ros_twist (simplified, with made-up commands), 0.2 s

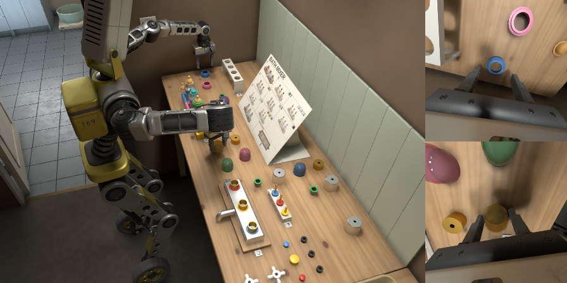R 402 -142 22, 0 0 -100, -98 -18 0, 55. L 582 418 69, 0 0 -100, -100 8 0, 66. Base. Camera -34 -1116 1076, 28 66 -69, 91 -41 -3

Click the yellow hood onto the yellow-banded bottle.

right_twist: {linear: {x: 0.001, y: 0.000, z: -0.002}, angular: {x: 0.00, y: 0.00, z: 0.00}}
right_gripper: {position: 0.038}
left_twist: {linear: {x: 0.000, y: 0.000, z: 0.000}, angular: {x: 0.00, y: 0.00, z: 0.00}}
left_gripper: {position: 0.066}
cmd_vel: {linear: {x: 0.000, y: 0.000}, angular: {z: 0.00}}
